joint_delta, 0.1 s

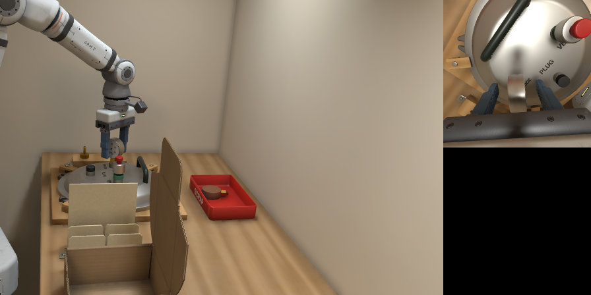R joints -14 9 114 -1 57 -103, 476 100 110, -1 -1 -100, -89 -45 1, 63. Torso joints 345. Camera -118 -1182 615, 57 76 -31, 82 -57 11

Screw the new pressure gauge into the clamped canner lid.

R500500501500499499464
